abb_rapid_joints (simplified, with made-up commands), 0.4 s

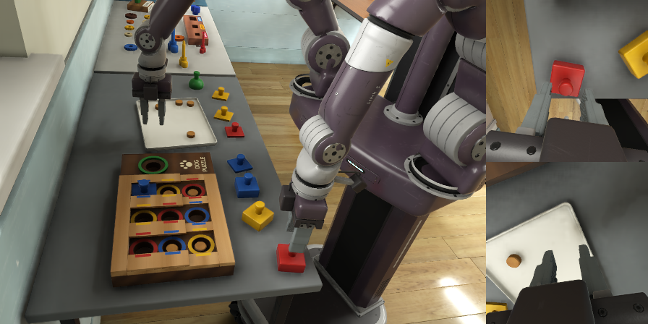R joints 31 32 28 87 2 34 -96, 419 -397 67, 0 2 -100, 90 -44 -1, 33. L joints -16 10 37 119 0 15 -14, 318 115 78, 0 0 -100, -50 -87 0, 40. Torso joints 640. Base. Camera 701 445 603, -46 -65 -60, -86 50 12
T_ROB_R: MoveAbsJ [30.6,31.6,27.9,87.1,1.7,33.7,-95.7], v10, fine, tool0;
T_ROB_R: g_MoveTo 32.6;
T_ROB_L: MoveAbsJ [-15.9,9.6,36.5,119.2,0.1,14.8,-14.2], v10, fine, tool0;
T_ROB_L: g_MoveTo 40.3;
Set_torso [639.8];
Set_base [0.0,0.0,0.0];

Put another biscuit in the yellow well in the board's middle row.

T_ROB_R: MoveAbsJ [43.2,38.2,26.6,80.8,0.2,35.1,-111.3], v300, fine, tool0;
T_ROB_L: MoveAbsJ [-15.9,9.6,36.5,119.1,-0.1,14.8,-14.0], v10, fine, tool0;
Set_base [-0.1,-0.1,0.0];
